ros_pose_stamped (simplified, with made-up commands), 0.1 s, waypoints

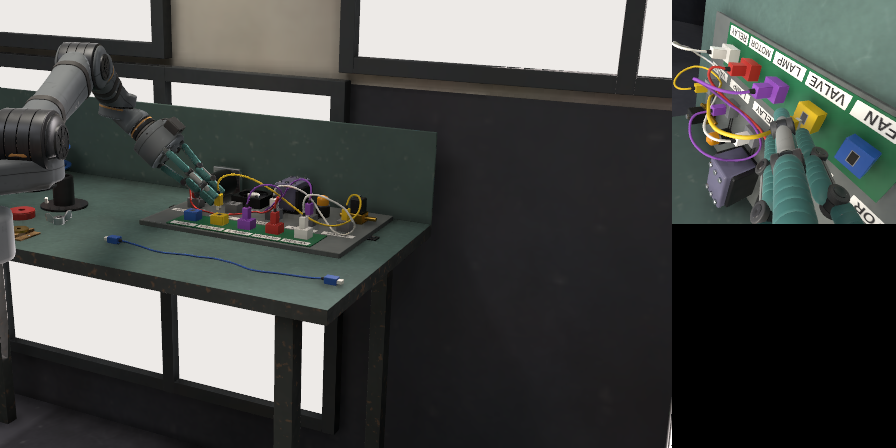R 681 -132 80, 10 -78 -62, -87 24 -44, 21. Base. Camera -859 -1101 555, 88 38 -29, 41 -91 3
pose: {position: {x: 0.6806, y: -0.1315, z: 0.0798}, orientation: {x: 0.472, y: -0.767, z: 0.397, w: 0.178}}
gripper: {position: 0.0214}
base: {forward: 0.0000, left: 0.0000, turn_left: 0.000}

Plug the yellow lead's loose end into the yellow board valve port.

pose: {position: {x: 0.6784, y: -0.1331, z: 0.0720}, orientation: {x: 0.475, y: -0.767, z: 0.392, w: 0.179}}
gripper: {position: 0.0000}
base: {forward: -0.0007, left: 0.0000, turn_left: 0.000}
